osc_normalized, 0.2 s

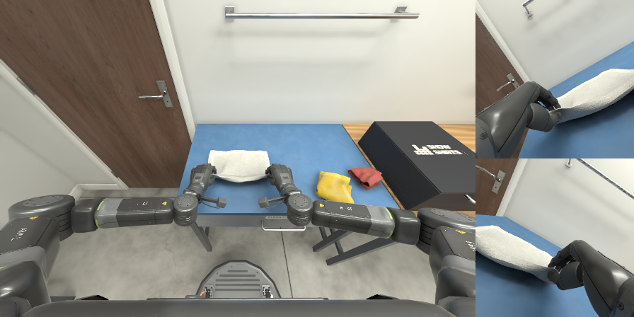R 461 -132 227, 55 17 -82, 83 0 56, 2, tips 15 38 124, 22 56 126, 4 54 125, -12 54 120, -28 50 109. L 460 102 228, 55 -18 -82, -83 0 -56, 2, tips 16 -40 123, 22 -57 125, 5 -56 125, -12 -54 120, -27 -53 109. Base. Head 0 48. Camera 76 0 772, 66 0 -75, 0 -100 0

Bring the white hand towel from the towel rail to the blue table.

[-0.104, 0.000, -0.089, -0.013, -0.015, 0.001, 1.00, 0.000, 0.000, 0.000, 0.000, 0.000, 0.000, 0.000, 0.000, 0.000, 0.000, 0.000, 0.000, 0.000, 0.000, 0.000, -0.104, -0.001, -0.093, 0.000, -0.029, 0.000, 1.00, 0.000, 0.000, 0.000, 0.000, 0.000, 0.000, 0.000, 0.000, 0.000, 0.000, 0.000, 0.000, 0.000, 0.000, 0.000, 0.000, 0.000, 0.000, 0.000, 0.000]
